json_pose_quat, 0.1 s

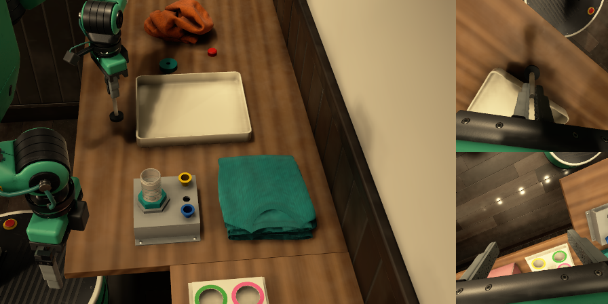R 464 -455 266, 0 0 -100, 0 100 0, 110. L 389 102 127, 1 0 -100, -62 78 -1, 8. Base. Camera 758 -985 1077, -5 69 -72, 99 11 3
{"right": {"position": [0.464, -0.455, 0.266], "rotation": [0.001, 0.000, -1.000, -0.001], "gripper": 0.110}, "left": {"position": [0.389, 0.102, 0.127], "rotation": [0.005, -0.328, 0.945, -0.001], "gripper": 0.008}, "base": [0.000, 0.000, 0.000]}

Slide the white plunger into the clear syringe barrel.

{"right": {"rotation": [0.000, 0.000, -1.000, 0.000]}, "left": {"position": [0.403, 0.075, 0.164], "rotation": [0.005, -0.402, 0.916, 0.000], "gripper": 0.006}}
